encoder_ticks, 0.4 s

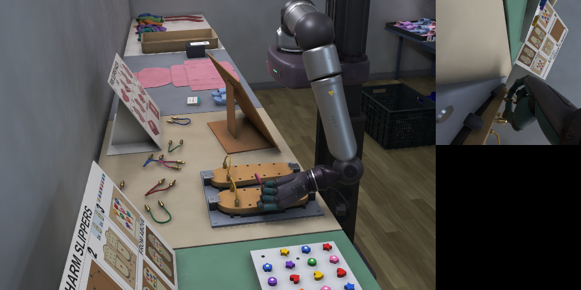R joints -80 87 14 74 -91 86 80, 273 414 46, 65 -68 -34, 71 71 -5, 0, tips 17 40 105, 20 61 108, 6 45 63, -10 43 56, -22 41 51. Torso joints 825. Base. Camera 495 1451 689, -10 -90 -42, -99 13 -4
1143,3038,2211,2893,1009,3026,2962,0,17,40,105,20,61,108,6,45,63,-10,43,56,-22,41,51,825,0,0,2048

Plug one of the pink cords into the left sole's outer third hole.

1151,3017,2210,2911,1008,3021,2955,3,17,36,106,18,64,108,6,45,63,-10,43,56,-22,42,51,825,0,0,2048
